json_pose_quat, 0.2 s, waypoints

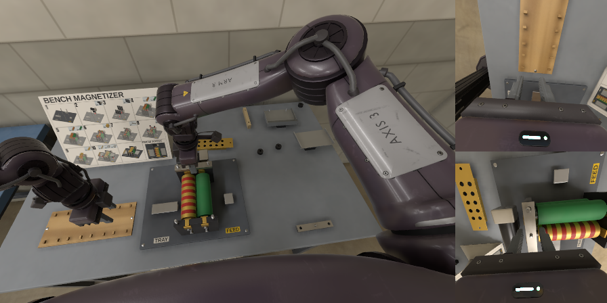R 477 70 966, 0 0 -100, -100 -1 0, 33. L 350 328 942, 0 0 -100, 100 2 0, 33. Base. Camera 129 -5 1510, 58 -7 -81, -12 -99 0
{"right": {"position": [0.477, 0.070, 0.966], "rotation": [0.002, 0.712, -0.702, 0.000], "gripper": 0.033}, "left": {"position": [0.350, 0.328, 0.942], "rotation": [0.001, 0.700, 0.714, 0.000], "gripper": 0.033}, "base": [0.000, 0.000, 0.000]}

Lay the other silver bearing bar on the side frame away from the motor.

{"right": {"position": [0.474, 0.065, 0.990], "gripper": 0.038}}
